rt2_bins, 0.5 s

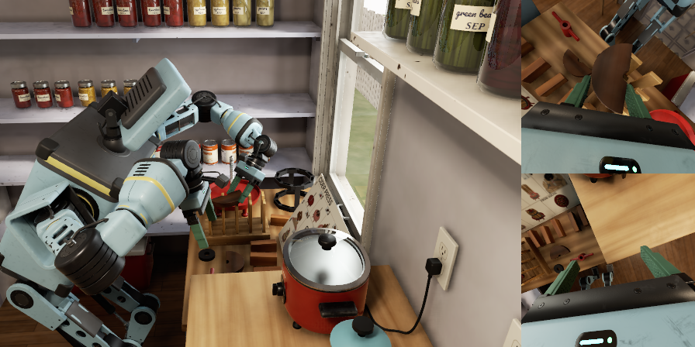R 442 -234 370, 26 0 -97, 0 -100 0, 110. L 451 237 195, -47 -44 -76, -67 74 -2, 61. Base. Camera 638 -1146 1004, -6 89 -46, 100 8 1

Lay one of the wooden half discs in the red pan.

0 128 128 128 128 128 128 0 119 225 126 129 127 75 137 128 128 128
